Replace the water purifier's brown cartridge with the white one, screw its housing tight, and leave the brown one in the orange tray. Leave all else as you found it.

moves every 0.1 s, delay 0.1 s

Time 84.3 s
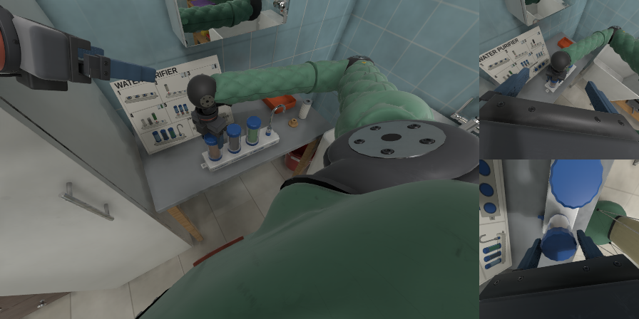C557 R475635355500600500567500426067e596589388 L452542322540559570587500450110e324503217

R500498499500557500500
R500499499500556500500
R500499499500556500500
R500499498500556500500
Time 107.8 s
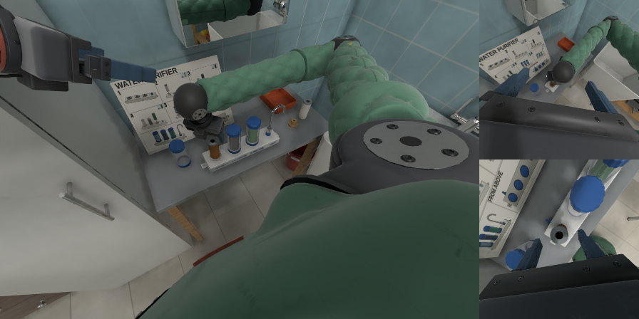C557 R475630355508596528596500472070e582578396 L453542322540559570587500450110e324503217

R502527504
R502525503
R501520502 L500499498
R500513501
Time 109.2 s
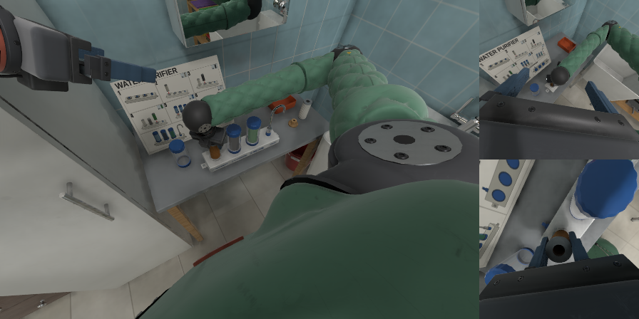C557 R475643358508596528596500472038e585582394 L452542322540559570587500450110e324503217

R500497498
R500490498
R499481499
R499470502
R500462507e501480505
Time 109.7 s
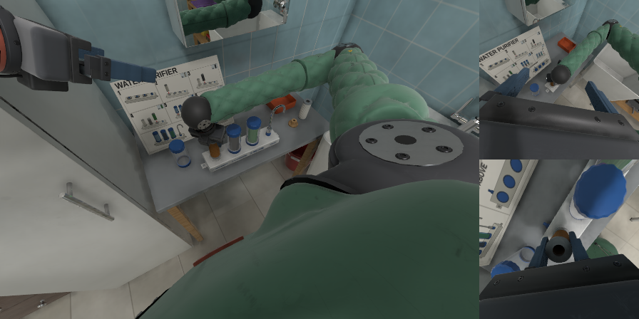C557 R475636358508596528596500472038e585580394 L452542322540559570587500450110e324503217

R504462519500499500500
R508467532501498500500
R514478542500498500500
R519486549500498500500
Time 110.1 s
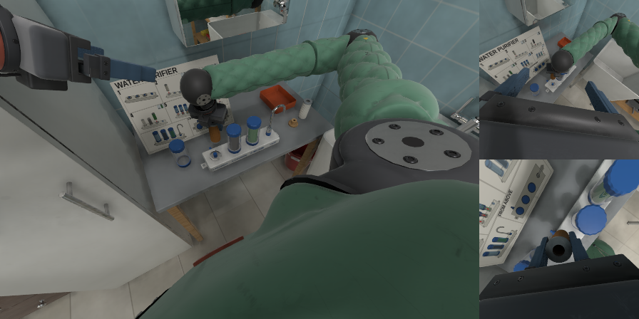C557 R479623370507596528597500474038e594570393 L453542322540559570587500450110e325503217

R524493551500498500500
R527497550501497500500
R529500547501497500500
R530501545501497500500e533487483
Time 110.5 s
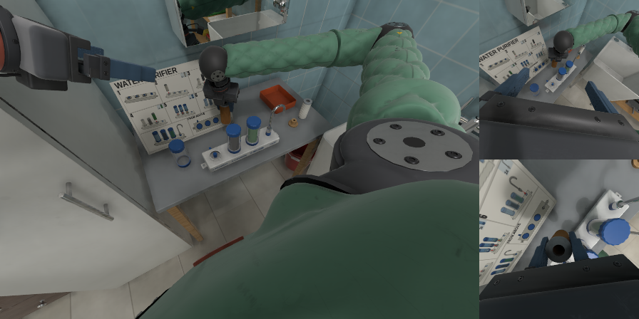C557 R489622391506596528598500478038e611564386 L452542322540559570587500450110e324503217

R532503544501497500500
R534504543501496500500
R536506542501496500500
R536506541501496500500
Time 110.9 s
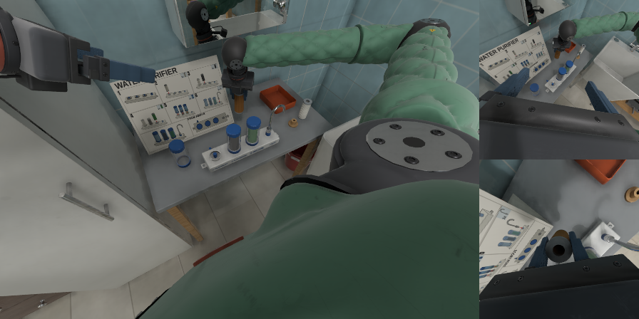C557 R503625410505596529599500483038e625559377 L452542322540559570587500450110e324503217

R537506541500497500500
R537506539500497500500
R539507538501496500500
R540507537501496500500
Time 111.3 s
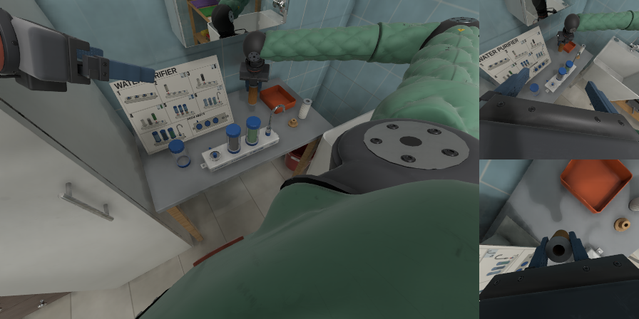C557 R519629427503596529599500488038e635556369 L452542322540559570587500450110e324504216

R542507537500497500500
R542507535500497500500
R542507534501497500500
R541507533501497500500
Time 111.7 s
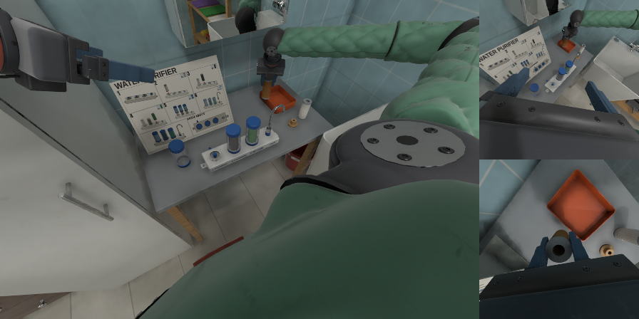C557 R534632441502596529600500493038e640554364 L452542322540559570587500450110e323504216

R537506528
R532505523501499500500
R522505515501499499500
R512504507
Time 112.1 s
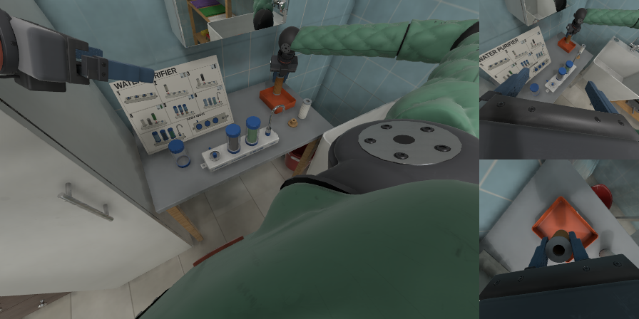C557 R549636453501596529600500495038e644552359 L452542322540559570587500450110e323504216

R504502502
R501499500500500500500
hold
hold
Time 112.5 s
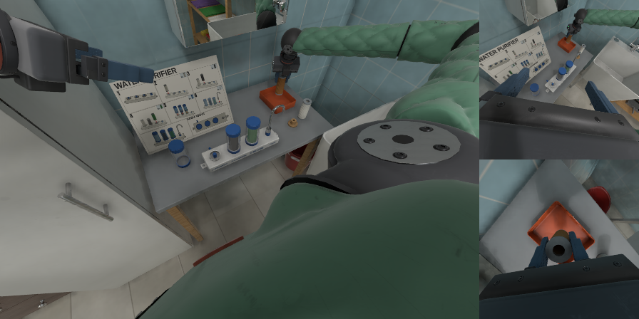C557 R551637454502596529600500496038e644552360 L452542322540559570587500450110e323504216

hold
hold
hold
R499497498
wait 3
R500504499
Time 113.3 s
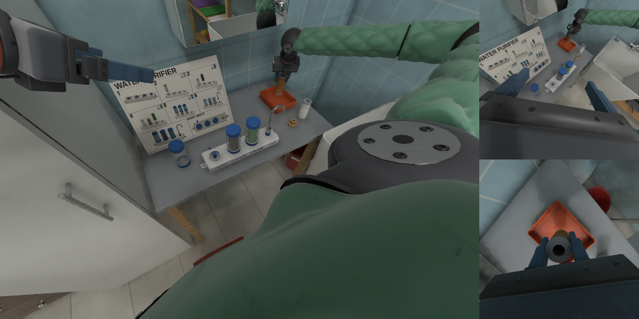C557 R550637454502596529600500496038e644552360 L452542322540559570587500450110e323504216

R500510499
R500516499
R501518499
R501516498
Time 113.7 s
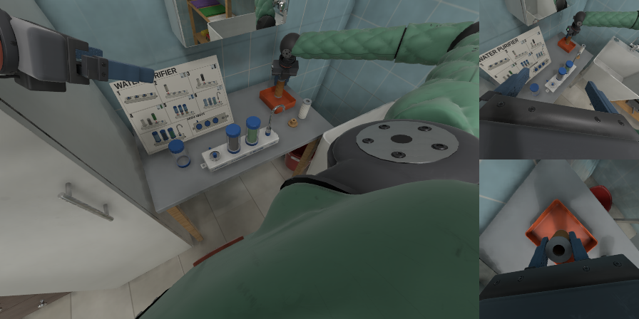C557 R550644454502596529600500496038e643553361 L452542322540559570587500450110e323504216

R500512498
R500509498
R500508499
R500506499
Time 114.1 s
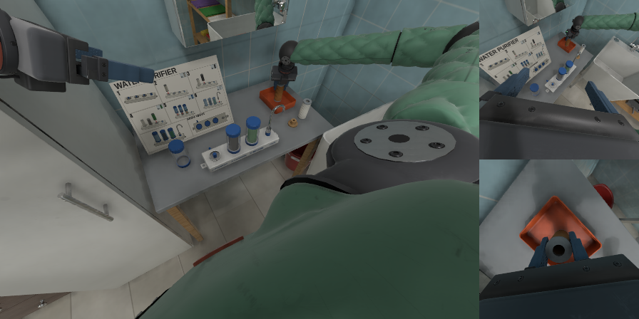C557 R551649454502596529600500496038e642554362 L452542322540559570587500450110e323504216

R499504499
hold
hold
hold
R500499499500500500524
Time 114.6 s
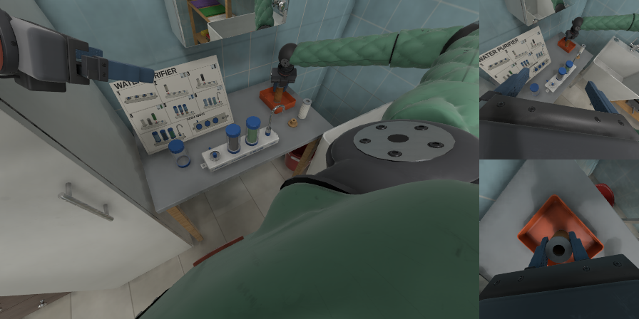C557 R551650454502596529600500496038e642555362 L452542322540559570587500450110e323504216

hold
hold
hold
hold
hold
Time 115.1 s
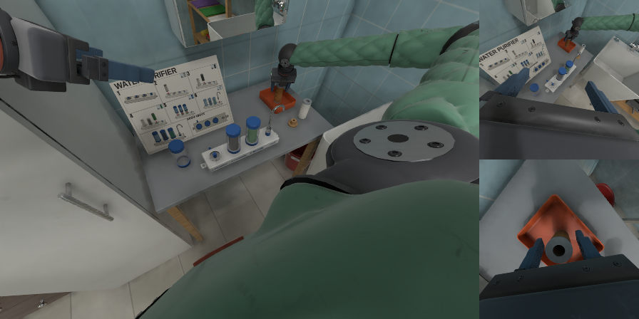C557 R551651454502596529600500496062e642555362 L452542322540559570587500450110e323504216

R500493497
R500485496
R500475493
R502466489501502500500
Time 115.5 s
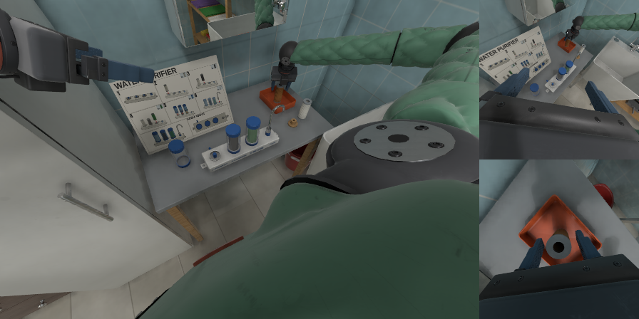C557 R550646453501596529600500496062e643553360 L452542322540559570587500450110e323504216

R509463481501506500500
R517466471502510500500
R525474462502513499500e521488475 Le500502504
R533483457502515499500
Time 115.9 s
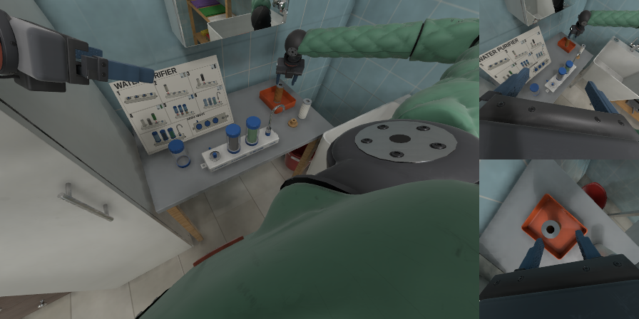C557 R557633443506595531599499483062e651547351 L452542322540559570587500450110e323504216

R537490456502516500500
R540496457502516499500
R536500463502513499500
R531502470501509499500e515489474
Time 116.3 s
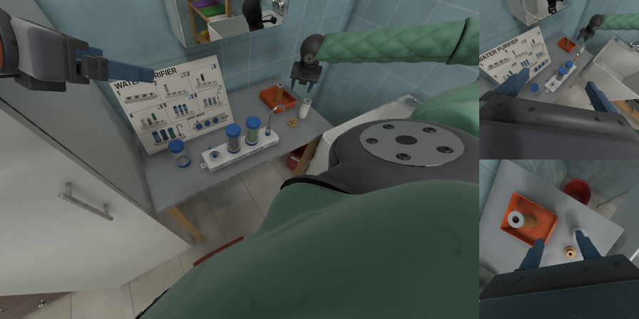C557 R572631426514593533593500462062e661539336 L452542322540559570587500450110e323504217

R521503481501505500500e508497484
R512506491500503500500
R506506497
R502503499
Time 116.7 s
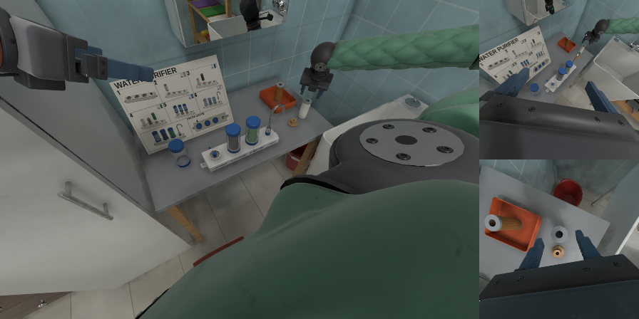C557 R579633421515593532590500457062e664537331 L451542322540559570587500450110e323504217

R500500499
hold
hold
R500504500
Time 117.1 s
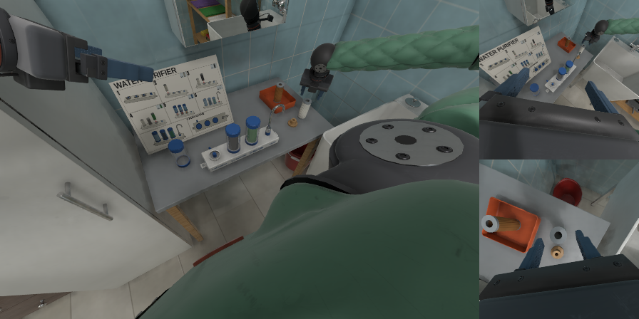C557 R579633421515593532590500457062e664537331 L451542322540559570587500450110e323504216

R500510502
R500519504
R501524505
R502526505
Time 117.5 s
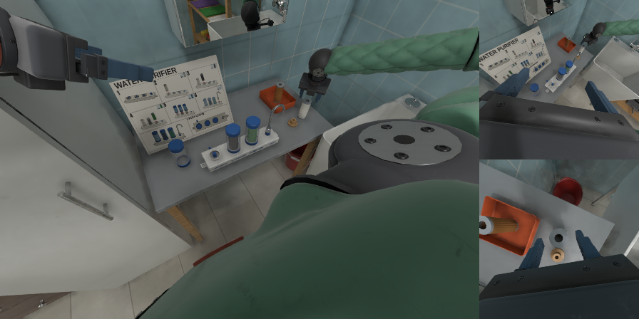C557 R579641423515593532590500457062e662538334 L451542322540559570587500450110e323504217

R502524504
R502519502
R502512501
R501505500
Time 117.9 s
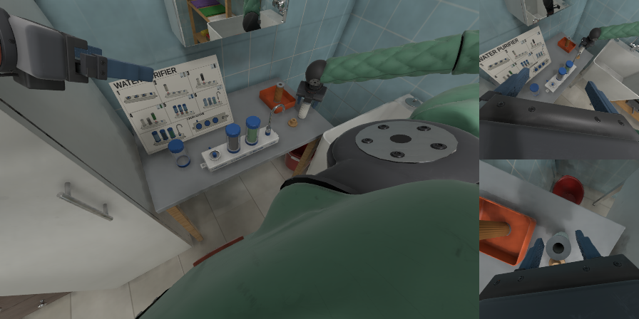C557 R580650425515593532590500457062e660540338 L451542322540559570587500450110e323504216

hold
hold
R499498499501500500460
R499498499501500500460
R500498498500500500460
